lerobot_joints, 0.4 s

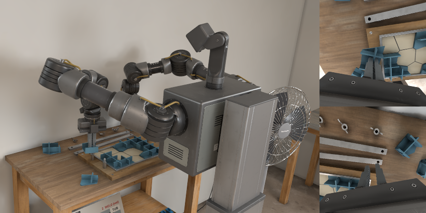R joints 101 3 -115 69 -71 19 134, 605 -82 66, 0 0 -100, 39 -92 0, 17. L joints 110 32 -115 116 -70 9 -29, 474 230 92, 0 0 -100, -36 -93 0, 3. Torso joints 710. Base. Camera -740 1078 808, 66 -67 -33, -69 -72 8
{"right_j1.pos": 101.4, "right_j2.pos": 2.9, "right_j3.pos": -115.0, "right_j4.pos": 68.7, "right_j5.pos": -71.2, "right_j6.pos": 19.5, "right_j7.pos": 133.5, "right_grip.pos": 15, "left_j1.pos": 110.2, "left_j2.pos": 32.3, "left_j3.pos": -114.8, "left_j4.pos": 116.5, "left_j5.pos": -70.3, "left_j6.pos": 9.5, "left_j7.pos": -29.2, "left_grip.pos": 2, "t1.pos": 710.1, "forward.pos": 0.0, "left.pos": 0.0, "turn_left.pos": 0.0}

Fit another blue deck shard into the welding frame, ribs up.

{"right_j1.pos": 97.2, "right_j2.pos": 4.4, "right_j3.pos": -116.9, "right_j4.pos": 45.7, "right_j5.pos": -75.9, "right_j6.pos": 23.0, "right_j7.pos": 153.6, "right_grip.pos": 15, "left_j1.pos": 108.5, "left_j2.pos": 22.6, "left_j3.pos": -112.5, "left_j4.pos": 110.4, "left_j5.pos": -69.7, "left_j6.pos": 11.1, "left_j7.pos": 30.9, "left_grip.pos": 0, "t1.pos": 710.4, "forward.pos": 0.1, "left.pos": 0.0, "turn_left.pos": 0.0}
